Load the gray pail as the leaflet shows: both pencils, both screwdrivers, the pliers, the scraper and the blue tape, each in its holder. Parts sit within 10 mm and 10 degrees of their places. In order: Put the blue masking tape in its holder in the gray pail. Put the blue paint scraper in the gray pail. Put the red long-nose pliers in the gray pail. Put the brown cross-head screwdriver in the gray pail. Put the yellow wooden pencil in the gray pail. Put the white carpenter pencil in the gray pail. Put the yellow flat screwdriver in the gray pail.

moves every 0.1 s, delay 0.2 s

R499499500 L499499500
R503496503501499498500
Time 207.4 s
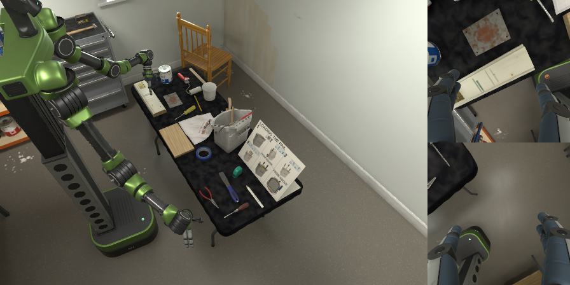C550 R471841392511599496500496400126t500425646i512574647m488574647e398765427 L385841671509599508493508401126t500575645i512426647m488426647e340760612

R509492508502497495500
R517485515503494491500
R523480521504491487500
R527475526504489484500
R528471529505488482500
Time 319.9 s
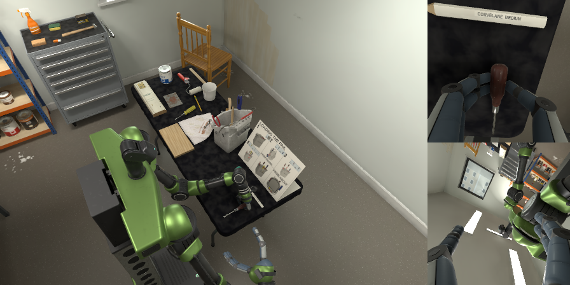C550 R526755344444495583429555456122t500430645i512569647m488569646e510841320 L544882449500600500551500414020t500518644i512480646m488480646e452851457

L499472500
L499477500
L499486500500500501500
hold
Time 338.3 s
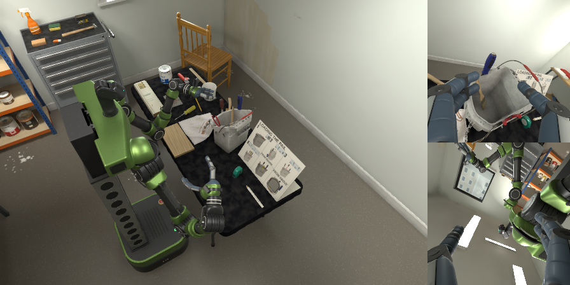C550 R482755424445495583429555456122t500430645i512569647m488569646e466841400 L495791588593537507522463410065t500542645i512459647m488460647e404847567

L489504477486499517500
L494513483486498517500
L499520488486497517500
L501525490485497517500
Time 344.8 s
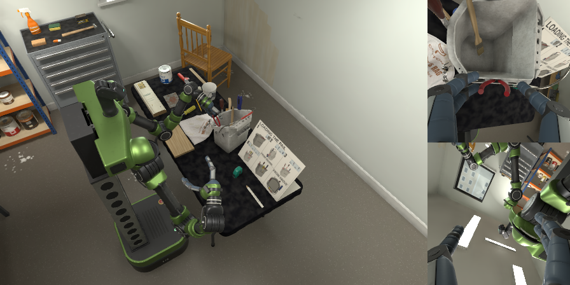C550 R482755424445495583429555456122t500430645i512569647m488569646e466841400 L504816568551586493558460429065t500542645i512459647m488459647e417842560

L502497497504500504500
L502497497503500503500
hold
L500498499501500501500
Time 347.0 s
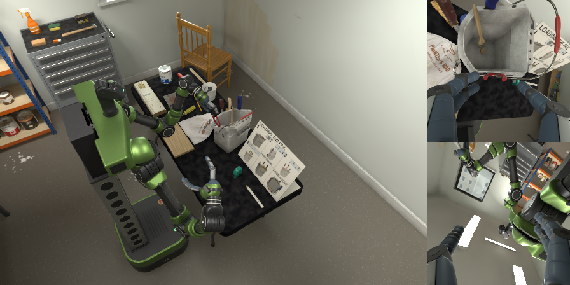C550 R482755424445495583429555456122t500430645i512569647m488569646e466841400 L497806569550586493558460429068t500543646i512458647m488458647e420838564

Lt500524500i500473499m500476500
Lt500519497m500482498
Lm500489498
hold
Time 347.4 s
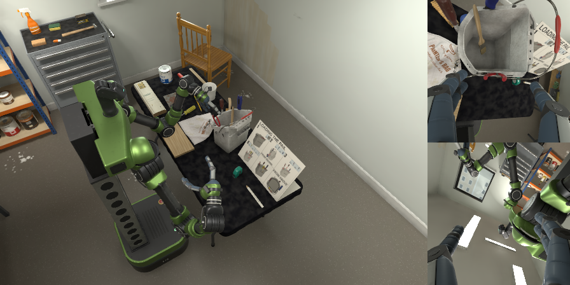C550 R482755424445495583429555456122t500430645i512569647m488569646e466841400 L497806569550586493558460429122t500570647i512430648m488432648e420838564

L498499500i500498499m500497499
L498499501499499500500t500496500i500503499m500504499
L497499507498496501500t500488500i500511499m500512499
L497500515496492502500t500488500i500511500m500511500
L496500524493488503500t500489500i500511500m500512500
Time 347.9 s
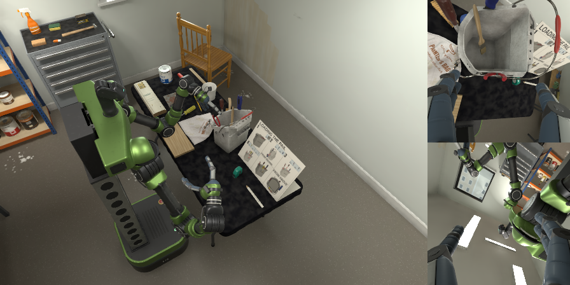C550 R482755424445495583429555456122t500430645i512569647m488569646e466841400 L497806569550586492559459430126t500573646i512429647m488429647e420838564

L495501531491485504500t500489500i500512500m500512500
L494502538489482505500t500488500i500511500m500512500
L494503542489481505500t500489500i500511500m500512500
L494504546488480505500t500489499i500512498m500512497
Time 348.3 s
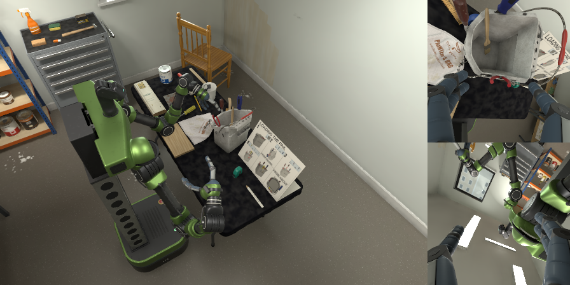C550 R482755424445495583429555456122t500430645i512569647m488569646e466841400 L496806578548587492569457442096t500558646i512444647m488445647e418838568

L494506548488480505500t500489493i500512494m500512492
L494509550488480505500t500488490i500512489m500513487
L494512553488480506500t500487485i500512486m500512487
L494515556488480506500t500488489i500511489m500511491
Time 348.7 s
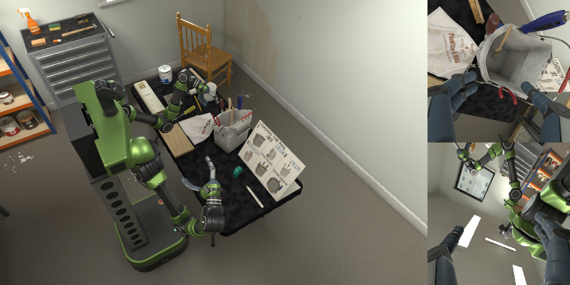C550 R482755424445495583429555457122t500430645i512569647m488569646e466841400 L495808593544589490583455467066t500543642i512459643m488460642e416836574

L493518560488481506500t500489493i500511494m500510496
L492523561490481505500t500490498i500510498m500509499
L491528562491482506500t500489500i500511500m500506500
L491533559493484506500t500495500i500505500m500505500
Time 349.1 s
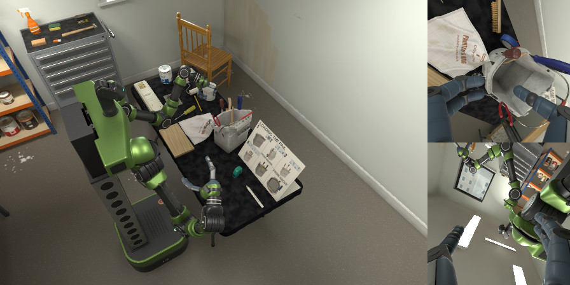C550 R482755424445495583429555457122t500430645i512569647m488569646e466841400 L493813613541590486591458494038t500529630i512473631m488474631e413834581

L491537557496486507500t500495500i500505500m500505500
L491542552500489507500t500496498i500503499m500504499
L492547548504491508500t500498500i500502500m500503500
L494551541509494509500t500496498i500503499m500503499
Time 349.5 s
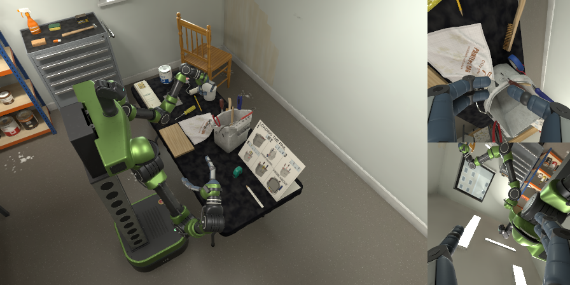C550 R481755424445495583429555456122t500430645i512569647m488569646e466841400 L490825633536592486593466514023t500521630i512481631m488480631e410832586

L496554536513496511500t500500501i500501500m500501500
L496552531517498513500i500499500
L493550529519498514500i500499500m500499500
L487547531518497514500t500501500
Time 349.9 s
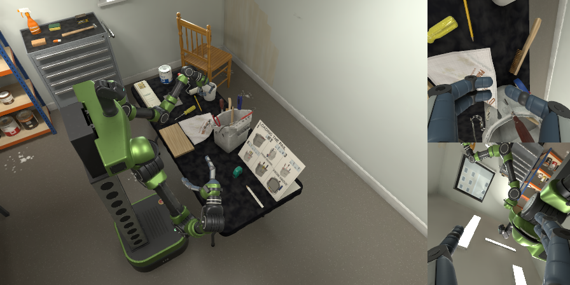C550 R481755424445495583429555456122t500430645i512569647m488569646e466841399 L488843648526597497595475518018t500518629i512483630m488483630e409833586

L480546535516495514500
L473544538511492513500
L468542538507490511500
L467536534504490509500
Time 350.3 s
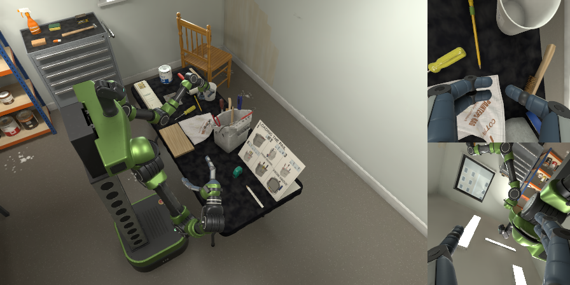C550 R482755424445495583429555456122t500430645i512569647m488569646e466841399 L483860660509598517598488519020t500519629i512482630m488482630e408835584

L469531529501491507500
L475523521500493505500
L480517515500495503500
L488509507500497502500
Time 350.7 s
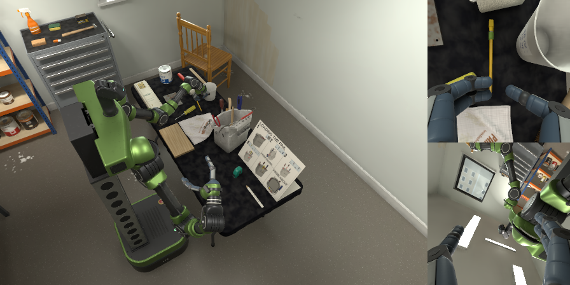C550 R481755424445495583429555456122t500430645i512569647m488569646e466841399 L472872671496598521596498529020t500519629i512482630m488482630e406834586

L494503503
hold
hold
hold
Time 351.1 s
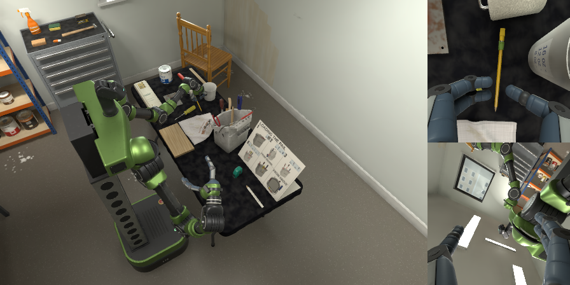C550 R481755424445495583429555456122t500430645i512569647m488569646e466841400 L468876674493598521594500533020t500519629i512482630m488482630e406834587

hold
hold
hold
L500499499
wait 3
L498500502496500498500
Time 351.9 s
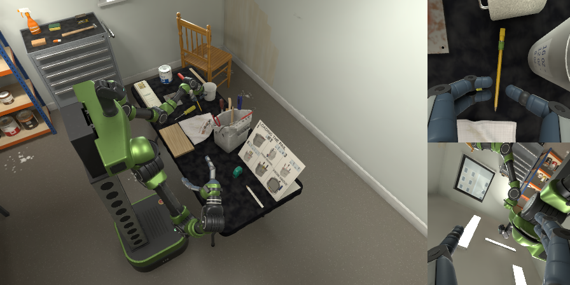C550 R481755424445495583429555456122t500430645i512569647m488569646e466841400 L468876674493598521594500533020t500519629i512482630m488482630e406834587

L498501504492500497500
L496500507488500496500
L496499507487500495500
L496497506489500495500
L497497504491500496500
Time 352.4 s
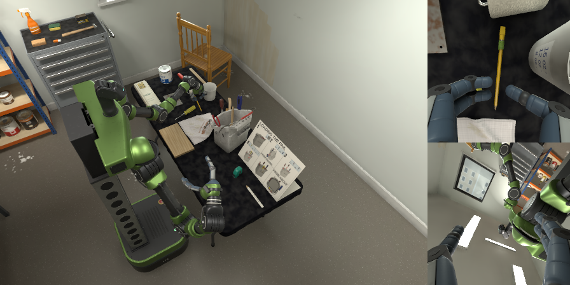C550 R481755424445495583429555456122t500430645i512569647m488569646e466841400 L468876675496599512594500533020t500519629i512482630m488482630e406829592

hold
hold
hold
hold
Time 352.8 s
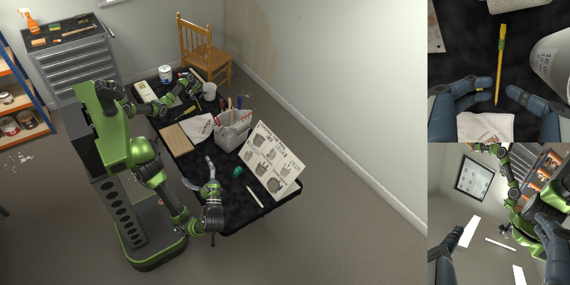C550 R481755424445495583429555456122t500430645i512569647m488569646e466841399 L467875676500600502594499533020t500519629i512482630m488482630e405826596

L498509500
L498519500
L498528500
L499528500
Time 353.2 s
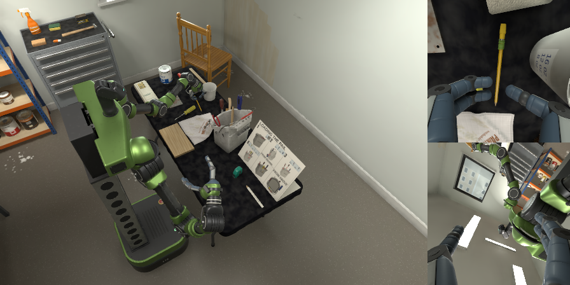C550 R481755424445495583429555456122t500430645i512569647m488569646e466841400 L467878676500600502594500533020t500519629i512482630m488482630e405826596

L499524500500500500500
L499519500
L499515500
L499513500500500500500
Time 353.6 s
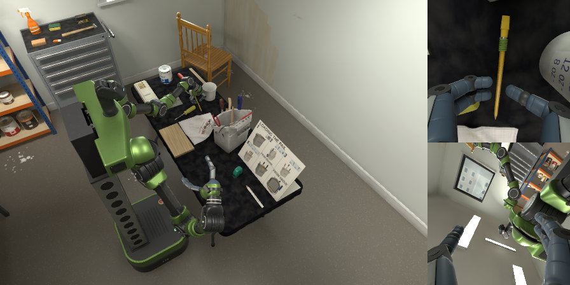C550 R481755424445495583429555456122t500430645i512569647m488569646e466841399 L467887676500600501594500533020t500519629i512482630m488482630e405826596

L499508500
hold
hold
hold
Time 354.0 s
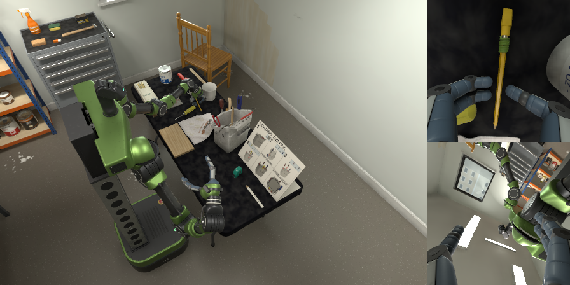C550 R481755424445495583429555456122t500430645i512569647m488569646e466841399 L467891677500600501594500533020t500519629i512482630m488482630e406825597

Lt500495500i500505500m500505500
hold
Lm500505500
Lt500495500i500505500m500505500
Lt500495500i500505500m500505500
Lt500495500i500505500m500505500
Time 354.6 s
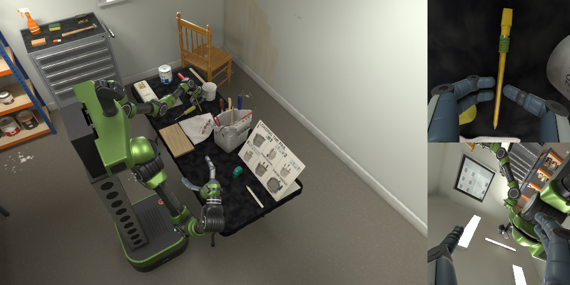C550 R481755424445495583429555456122t500430645i512569647m488569646e466841400 L467891677500600501594500533010t500514629i512487630m488487630e406825597

Lt500495500i500505500m500505500
Lt500501500i500502500m500501500
Lt500499499i500501499m500501499
Lt500497497i500502498m500502498
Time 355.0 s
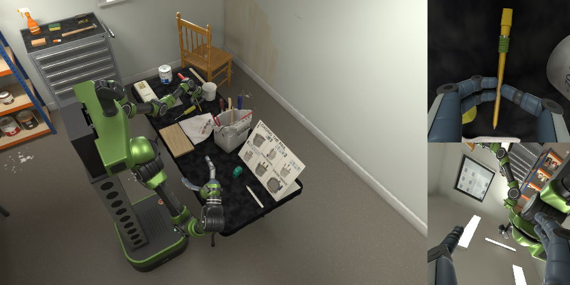C550 R481755424445495583429555456122t500430645i512569647m488569646e466841400 L467890677500600501594500533001t500510630i512491631m488491631e406825597

hold
Lt500496498
Lm500502499
hold
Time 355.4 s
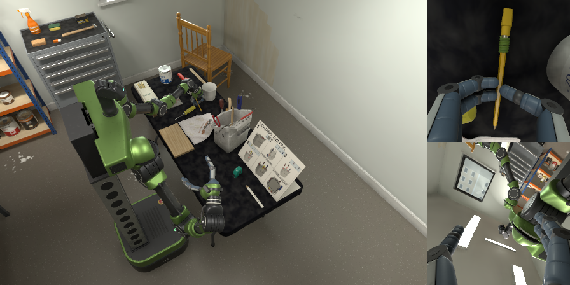C550 R481755424445495583429555456122t500430645i512569647m488569646e466841400 L467891677500600501594500533001t500509628i512491630m488491630e406825597

hold
hold
L498500500500498500500
L496500501500495500500
L493500502500491500500
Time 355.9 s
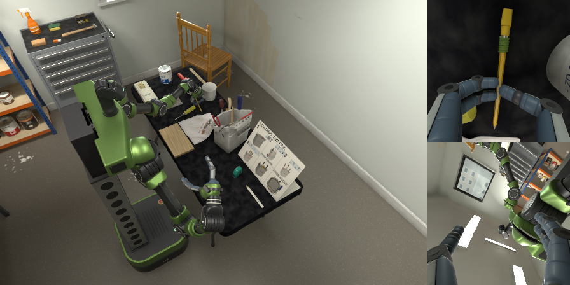C550 R481755424445495583429555456122t500430645i512569647m488569646e466841400 L467891677500600501594500533000t500509628i512491630m488491630e406825597

L491500503500488500500
L489500503500486500500
L490500503500486500500
L491500503500488500500
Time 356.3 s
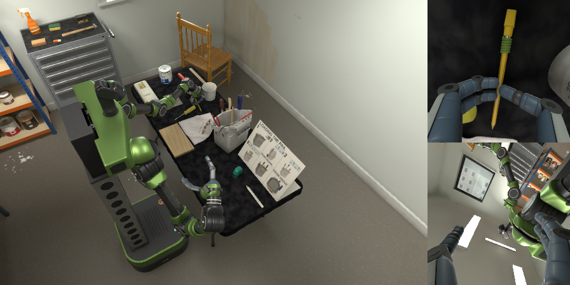C550 R481755424445495583429555456122t500430645i512569647m488569646e466841399 L465890677499600501590500543000t500509628i512492630m488491630e404827595

L493500502500491500500
L495500501500494500500i500502499m500504498
hold
hold
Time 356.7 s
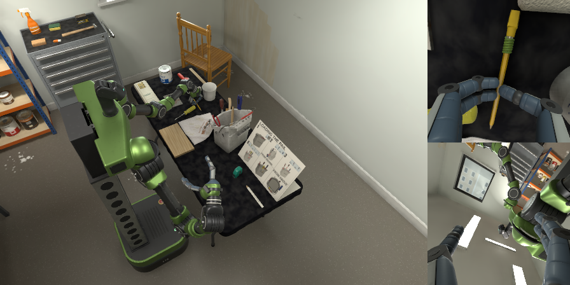C550 R481755424445495583429555456122t500430645i512569647m488569646e466841400 L462890678499600501584500555000t500509628i512492630m488491630e403829594

L499500500
Lt500497499i500502499m500505497
hold
Lt500498499i500501499m500503498
Lt500501500i500500499m500501500
Lt500502500i500498500m500498500
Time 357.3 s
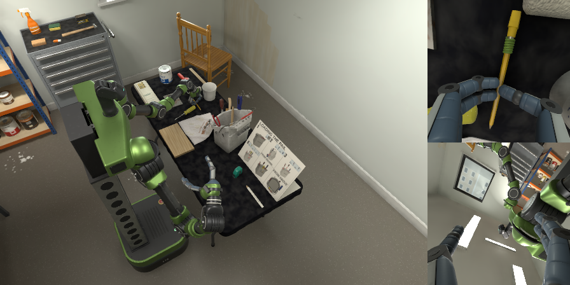C550 R481755424445495583429555456122t500430645i512569647m488569646e466841400 L462890678499600501583500556000t500508628i512492630m488491630e403829594

Lt500503500i500497500m500497500
Lt500504500i500495500m500495500
Lt500509500i500491500m500492500
Lt500511501i500491501m500492500
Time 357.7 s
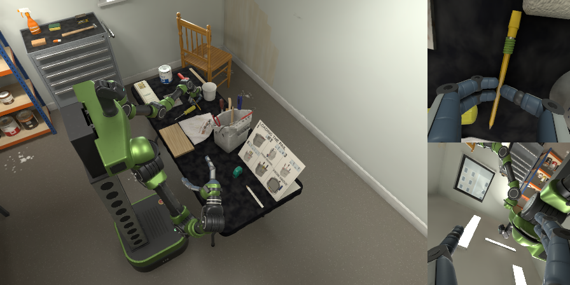C550 R481755424445495583429555456122t500430645i512569647m488569646e466841400 L462891678499600501583500556005t500511628i512490630m488488630e403829594

L499499500t500508501i500493501
Lt500503501i500496501
hold
hold
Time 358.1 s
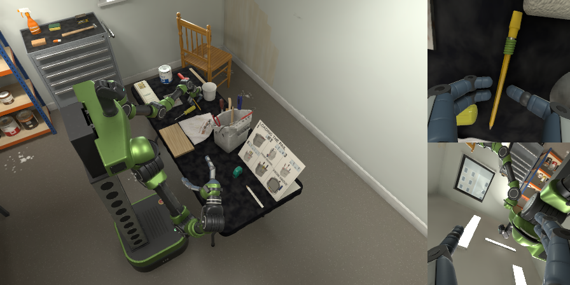C550 R481755424445495583429555456122t500430645i512569647m488569646e466841400 L462891678499600501583500556023t500521629i512481630m488481631e403829594

hold
Lt500501500
hold
L499495499
L499487499
L498479502
L495475507
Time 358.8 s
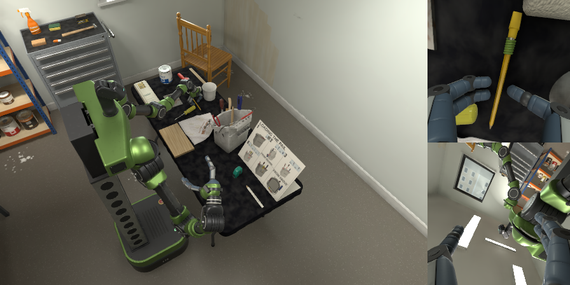C550 R481755424445495583429555456122t500430645i512569647m488569646e466841400 L462889678499600501583500556024t500521629i512480631m488480631e403829594

L491477513
L487482518
L485488519
L487491517
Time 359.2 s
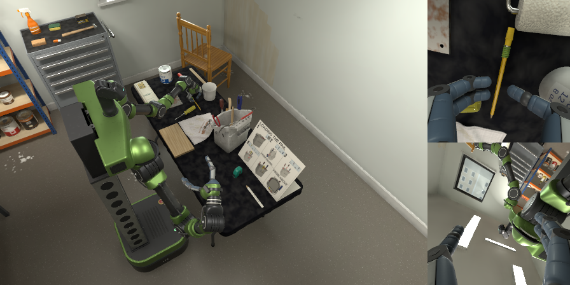C550 R481755424445495583429555456122t500430645i512569647m488569646e466841400 L460882682499600501583500556024t500522629i512480631m488480631e403827596

L491494512501500499500
hold
L497498502
hold
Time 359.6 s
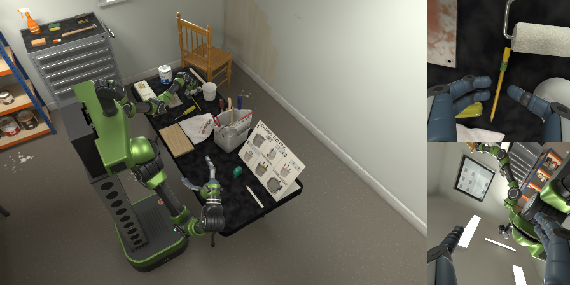C550 R481755424445495583429555456122t500430645i512569647m488569646e466841400 L456880687500600502583499556024t500522629i512480631m488480631e402824599

hold
hold
L501503500500503500500
L503508500500506500500
L504515501500508500500
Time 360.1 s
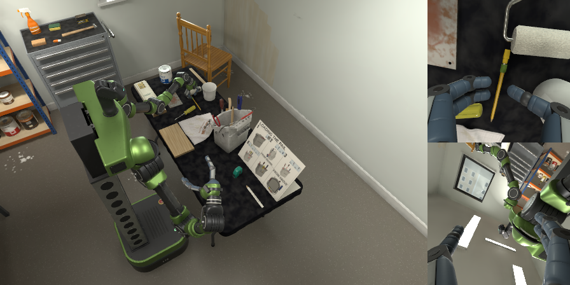C550 R481755424445495583429555456122t500430645i512569647m488569646e466841400 L456880687500600502583499555024t500522629i512480631m488480631e401824599

L503521500500508500500
L501522500
L500519500
L499515499
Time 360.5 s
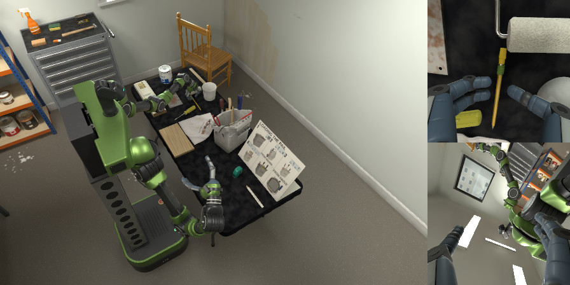C550 R481755424445495583429555456122t500430645i512569647m488569646e466841400 L457886687500600502588499548024t500522629i512480631m488480631e402821602

L499512499
hold
hold
hold
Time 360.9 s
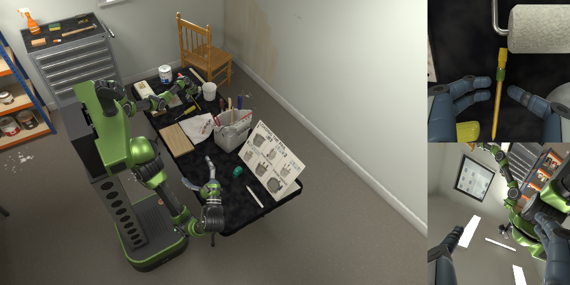C550 R481755424445495583429555456122t500430645i512569647m488569646e466841400 L458891687500600502588499548023t500521629i512480631m488480631e403820602

Lt500497501i500504500m500504500
L499500500500501500500t500496501i500505500m500505500
Lt500496500i500505500m500505500
Lt500495500i500505500m500505500
L499501499t500495500i500505500m500505500
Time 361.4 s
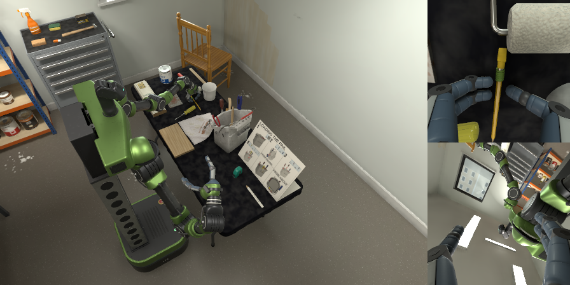C550 R481755424445495583429555456122t500430645i512569647m488569646e466841400 L458891687500600502588499547016t500518629i512484631m488484631e403820603

Li500505500m500505500
Lt500496501i500505500m500505500
Lt500496501i500505500m500505500
Lt500500501i500501500m500505500
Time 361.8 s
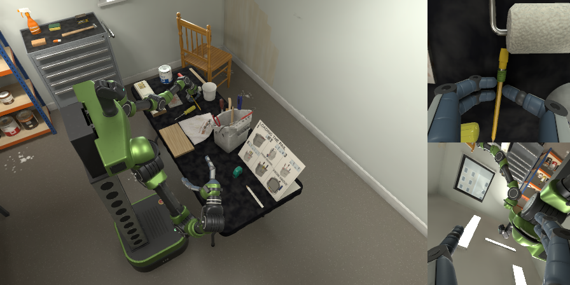C550 R481755424445495583429555456122t500430645i512569647m488569646e466841400 L458891688500600502588499547006t500513629i512490631m488490631e403820603

Lt500499500m500502500
Lt500496498i500503498m500502498
hold
Lt500496498i500504498m500502498
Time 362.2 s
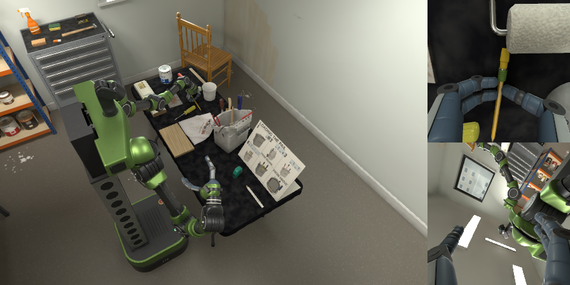C550 R481755424445495583429555456122t500430645i512569647m488569646e466841400 L458891687500600502588499547004t500512630i512491631m488492631e403820603

L499500499
L499494499
L499488499
L499482500
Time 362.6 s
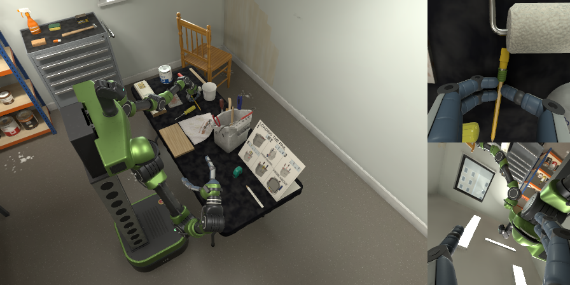C550 R481755424445495583429555456122t500430645i512569647m488569646e466841400 L458891687500600502588499547002t500511629i512491630m488492630e403820602

L499478500
L499473499t500497498m500503499
L499470499t500496498
L499472499i500504498m500504498
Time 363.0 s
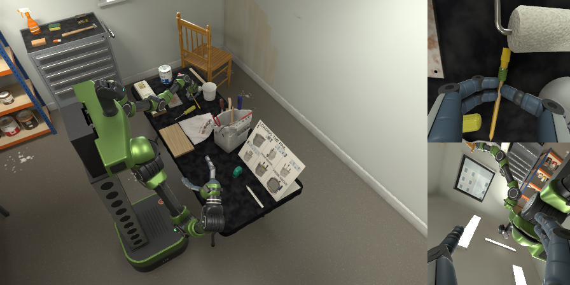C550 R481755424445495583429555456122t500430645i512569647m488569646e466841399 L458884688500600502588499547001t500511629i512492630m488492630e402821602

L499478500t500496498
L499487500t500495497i500505497m500505497
Li500506497
L499497499m500506497
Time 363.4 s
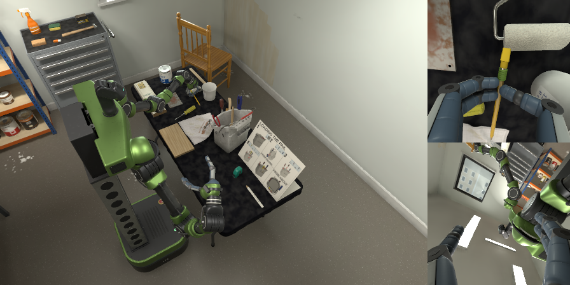C550 R481755424445495583429555456122t500430645i512569647m488569646e466841399 L458876687500600502588499547000t500509628i512492631m488492630e402822601

Lt500495498
L499499499i500507496m500507496
L499499500t500494498
L497493502499504500500
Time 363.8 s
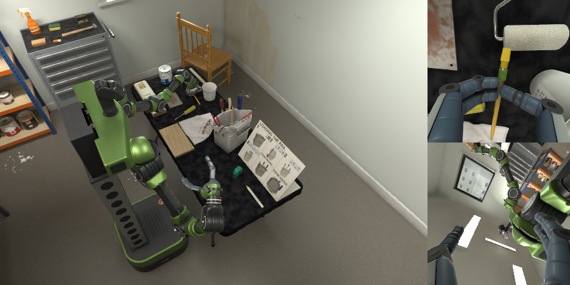C550 R481755424445495583429555456122t500430645i512569647m488569646e466841399 L457875687500600502588499547000t500509627i512492631m488493631e402822601

L493485504498508499500
L485477504496512498500t500494497i500508495m500508495
L479471502495515496500
L479465493494516493500
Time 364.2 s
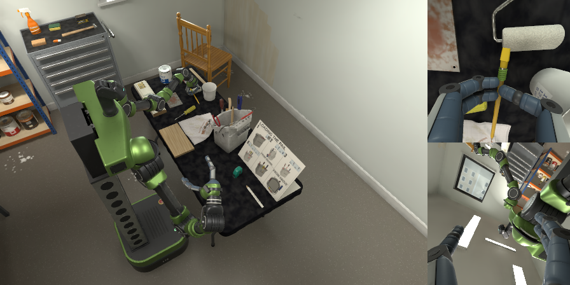C550 R482755424445495583429555456122t500430645i512569647m488569646e466841400 L456872688501600500592499540000t500508628i512492631m488493631e401819604

L487462482495516490500
L507463474498514490500
L528467471501513491500
L545471471504512492500
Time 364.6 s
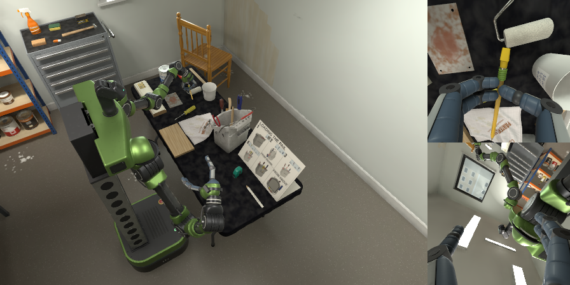C550 R481755424445495583429555456122t500430645i512569647m488569646e466841400 L451860684510599494597492523000t500508628i512492631m488493631e396821605

L552476472506513492500
L555481473508514492500
L556485473510515492500
L555491473511516493500t500495498i500509494
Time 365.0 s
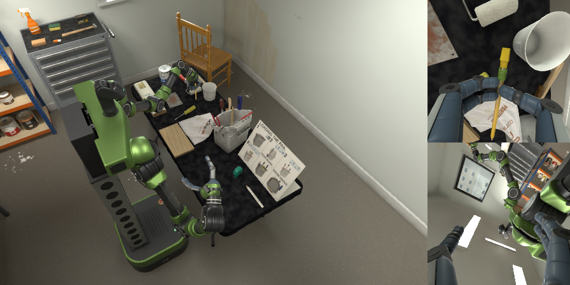C550 R482755424445495583429555456122t500430645i512569647m488569646e466841400 L469851675518598498598482507000t500508628i512492631m488493631e402822601

L553496474512517493500
L549503475512518493500
L544508477512517493500
L539514478512517494500
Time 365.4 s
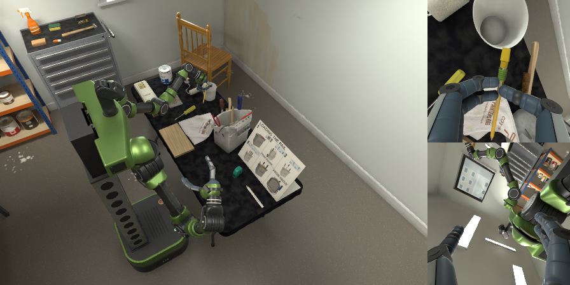C550 R481755424445495583429555456122t500430645i512569647m488569646e466841399 L488849666527596507595475484000t500509628i512492631m488493631e409823596

L534518479513516494500
L528521482512515495500
L521521485510512495500
L515518489508509496500
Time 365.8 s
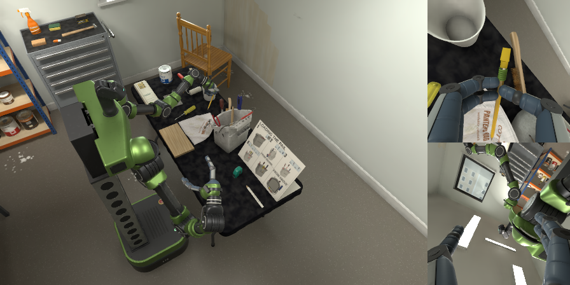C550 R481755424445495583429555456122t500430645i512569647m488569646e466841399 L501855659535592516588473462000t500509628i512492631m488493631e413826591

L509514492506506497500
L505507496
L501502498501502499500
L499500499500501500500
